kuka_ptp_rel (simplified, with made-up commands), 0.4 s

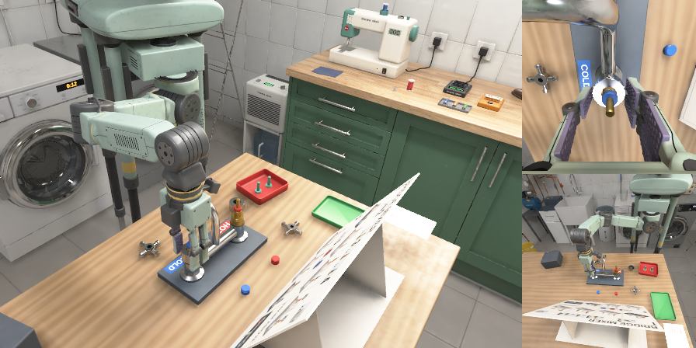R joints 64 105 -79 76 -78 104 -92, 756 -245 86, 1 -1 -100, 96 28 1, 46. Torso joints 600. Base. Camera 1291 -498 681, -65 52 -56, 59 80 6

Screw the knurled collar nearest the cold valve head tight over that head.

PTP_REL {A1 -0.84, A2 -1.07, A3 1.03, A4 -0.19, A5 -1.26, A6 0.78, A7 -48.57}
SET_torso({t1 1.3})
